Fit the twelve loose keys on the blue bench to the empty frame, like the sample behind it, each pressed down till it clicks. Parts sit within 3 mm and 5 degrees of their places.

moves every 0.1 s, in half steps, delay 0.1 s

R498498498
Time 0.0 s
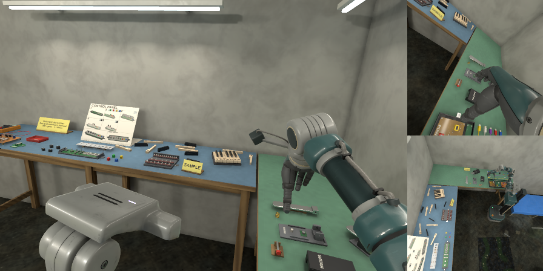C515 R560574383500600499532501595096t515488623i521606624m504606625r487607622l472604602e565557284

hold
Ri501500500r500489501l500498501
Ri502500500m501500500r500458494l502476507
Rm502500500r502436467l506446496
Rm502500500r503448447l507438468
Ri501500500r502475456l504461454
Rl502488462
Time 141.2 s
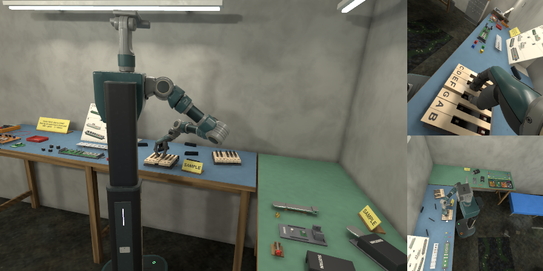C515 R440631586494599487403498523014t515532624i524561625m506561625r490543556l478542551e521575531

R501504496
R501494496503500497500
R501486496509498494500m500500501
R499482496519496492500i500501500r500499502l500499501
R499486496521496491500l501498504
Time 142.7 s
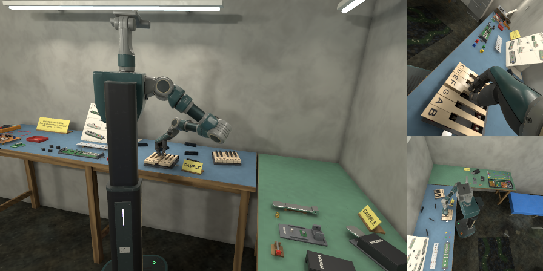C515 R441629586500600499402500520000t515539625i524554626m506553626r490540566l479539560e523573529

Rt501506498i499496498m500496498r500500499l500500499
Rt501511496i498494497m499494497r500500497l500500497
Rl501500497
Rt500504499i500498500m500498499r500500497
Ri500498500r500500497l501501498
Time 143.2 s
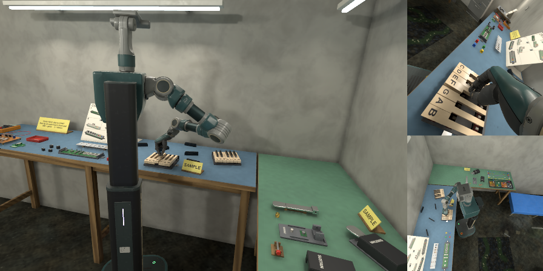C515 R441629586500600499402500520000t515543624i523550625m506550625r490540563l479539557e523573529

R496506499t501503499l500500498
R496512499r499501498l500501498
R498512498
R502506498
R502508498
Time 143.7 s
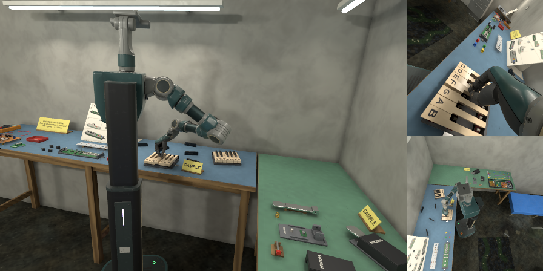C515 R440630586500600499402500520000t515541624i524550625m507550625r490541560l479540554e523574529

R500512498
R500514498
R500516498
R502520500t501508497i499497498m499497499
R500520500t501513496i498495498m499495498r500501499l500500499
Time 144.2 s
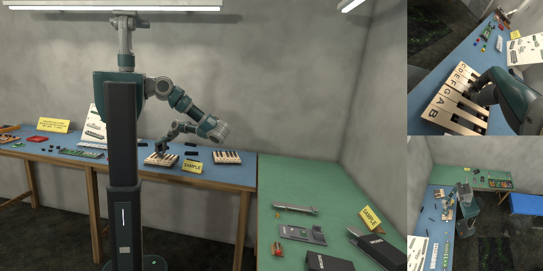C515 R440632586500600499402500520000t515541624i524549625m506550624r490541560l479541554e522574529

R502520500t502514495r500501498l500501498
Rr500501497
Rl500501498
Rr500501498
Rl500500499
R504516499r500501499
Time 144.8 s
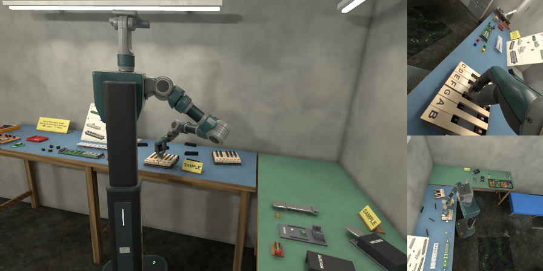C515 R440632585499600499402499520000t514542624i523548625m506549624r490542557l478542552e522574528

R504508499
R502498500
R502488500m500495498
R498474490t502512496
R494462473
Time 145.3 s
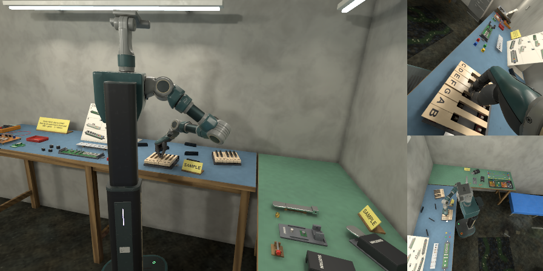C515 R441631586500600499402500520000t515543624i523549625m506549625r490543556l478542551e523573529

R492466455502500500500r500500499e515472474
R490480447t501510496m499495498
R491496449i499496498m499496498r499500500
R493504461t501508497m500497498l500500499
R496510474t501503499i500499499m500499499r500500501l501500500
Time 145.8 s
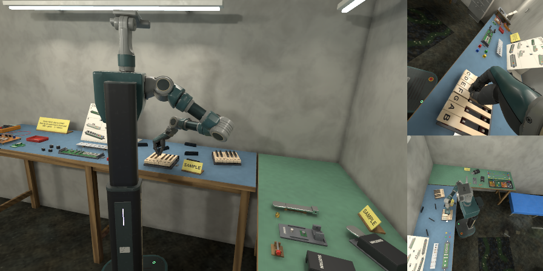C515 R439625576500600500402500520000t515543624i523549625m506549625r490543556l478542551e526568523

R495514489i500499500r500499502l501499502
R497516497500500500500t501503499r501499503l501499503
hold
Rr500499502
Rl500500501
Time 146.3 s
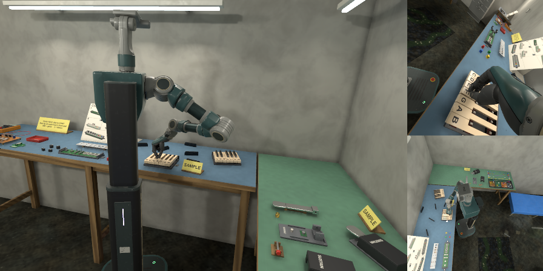C515 R439628573500600500402500520000t515542624i524550626m506550625r490542559l478541553e526568520

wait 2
R496508501i499498499
R496516501500502500500
R498520500
R498516498
R498514498
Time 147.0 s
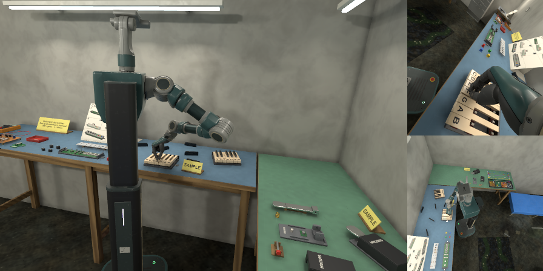C515 R439630573500600500402500521000t515542624i524550625m506550625r490541560l478541554e525569520

R498512500
R498514500t501506498i499497499m500498499r500500501
R498516500t501510497i499495498m500495498r500501500l501500500
R498518500500500500500t501513495i498494497m500494497r500501498l501500499
Ri498494498l500501498
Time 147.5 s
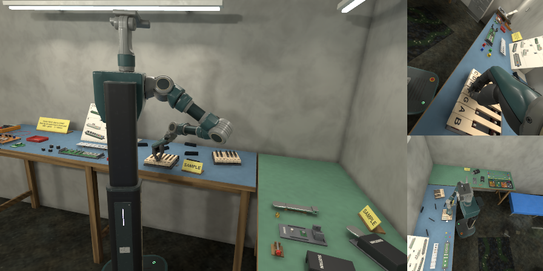C515 R439632573500600500402500521000t515542624i523550625m506550625r490541560l478540554e524570520

Rr500501497
Ri499495498l500501498
Rr500501498
R498514500
R498506500500500500500l500500499
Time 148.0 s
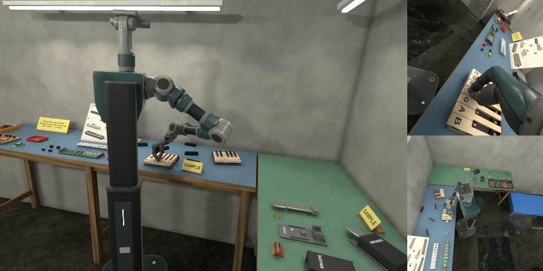C515 R439632573500600500402500521000t515542624i523549625m506549624r490543557l478542552e524570520

R498498500
R498492500r500500499
R498486500t501512496
R498478498e506490499
R503478505500504500500t501510496i498496498m499497498r500500501l500500501
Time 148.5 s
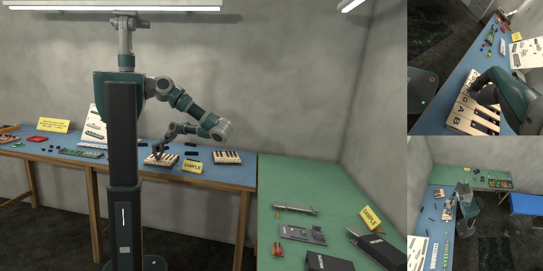C515 R439630573500600500402500521000t515543624i524549625m507549624r490543556l478542551e525569520

R511482520500510502500t501501499i500503500m500504500r500500503l501498502
R522490544501522506500t500490500i501511501m500512500r500498508l501499504
R536496572504536509500t500486501i502513501m500514501r500498505l501498505
R549498592505546511500i500512500m500512501r500499503
R556500604506554511500r500500502e483520479
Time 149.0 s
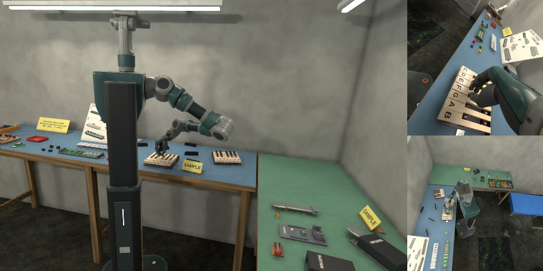C515 R443627581496600501406496535008t515536624i525558626m506559625r490541562l479540555e526566519

R559500610508556510500m500502500l500500502e473538479
R559500612510558510500r500500502e464552483
R560500614510558510500r500500502l500500502e456558495
R560500614512558510500e446568504
R558500614514558507500r500499501l500500501
